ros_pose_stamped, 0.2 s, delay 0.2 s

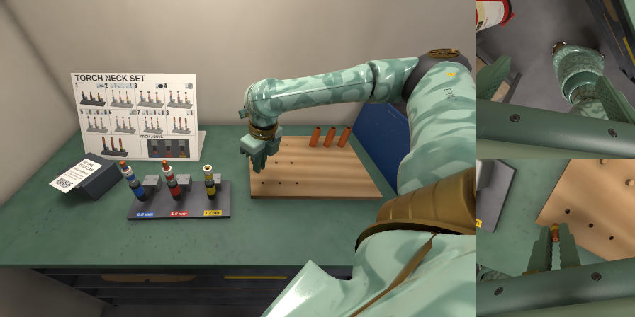R 415 -348 106, 0 -1 -100, 7 -100 1, 11. L 383 290 298, 0 0 -100, 0 -100 0, 110. Base. Head -40 44. Camera 156 -53 511, 55 -46 -69, -64 -77 0
right_pose: {position: {x: 0.4146, y: -0.3481, z: 0.1063}, orientation: {x: 0.999, y: 0.037, z: -0.001, w: 0.006}}
right_gripper: {position: 0.0107}
left_pose: {position: {x: 0.3830, y: 0.2901, z: 0.2985}, orientation: {x: 1.000, y: 0.001, z: 0.000, w: 0.000}}
left_gripper: {position: 0.1100}
base: {forward: 0.0000, left: 0.0000, turn_left: 0.000}
head: {pan: -0.698, tilt: 0.766}

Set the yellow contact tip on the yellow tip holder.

right_pose: {position: {x: 0.4234, y: -0.3065, z: 0.1443}, orientation: {x: 0.981, y: 0.192, z: -0.003, w: 0.004}}
right_gripper: {position: 0.0000}
left_pose: {position: {x: 0.3830, y: 0.2904, z: 0.2984}, orientation: {x: 1.000, y: 0.001, z: 0.000, w: 0.001}}
base: {forward: 0.0000, left: 0.0001, turn_left: 0.000}
